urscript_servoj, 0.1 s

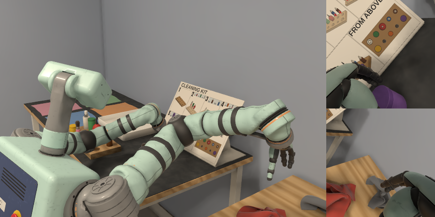R joints 124 13 84 102 -17 -139 -28, 527 -440 1032, 0 0 -100, 100 0 0, 81, tips 13 -10 103, 18 89 104, 3 90 105. L joints 80 34 -28 72 71 -95 50, 727 133 841, 0 0 -100, -97 25 0, 68, tips 13 1 104, 17 -79 105, 3 -80 105. Torso joints 109. Base. Camera -238 -751 1461, 68 66 -32, 70 -72 0
servoj([2.1723, 0.2232, 1.4619, 1.7862, -0.2950, -2.4173, -0.4916]) # right
rq_move(0) # right
set_thumb([0.013, -0.010, 0.103]) # right
set_index([0.018, 0.089, 0.104]) # right
set_middle([0.003, 0.090, 0.105]) # right
servoj([1.4016, 0.5957, -0.4927, 1.2634, 1.2390, -1.6623, 0.8651]) # left
rq_move(40) # left
set_thumb([0.013, 0.001, 0.104]) # left
set_index([0.017, -0.079, 0.105]) # left
set_middle([0.003, -0.080, 0.105]) # left
set_torso([0.109])
set_base([0.000, 0.000, 0.0000])

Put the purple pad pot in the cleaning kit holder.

servoj([1.4002, 0.5981, -0.4914, 1.2656, 1.2407, -1.6630, 0.8646]) # left
set_base([0.000, 0.000, 0.0001])
